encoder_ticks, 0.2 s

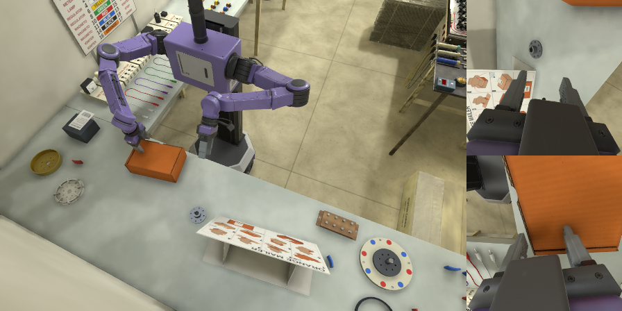R joints 110 16 66 76 -31 -100 -21, 537 -58 96, -12 -3 -99, 96 24 -13, 62. L joints 134 73 57 136 -89 -89 13, 491 266 181, 66 12 -74, -73 -14 -67, 57. Torso joints 712. Base. Camera 930 672 1105, -45 -27 -85, -47 88 -3
3297,2229,2794,2909,1698,910,1810,62,3568,2875,2697,3599,1031,1030,2196,57,712,0,0,2048

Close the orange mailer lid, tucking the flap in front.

3296,2225,2793,2905,1704,904,1811,62,3568,2875,2697,3599,1031,1030,2196,57,712,0,0,2048
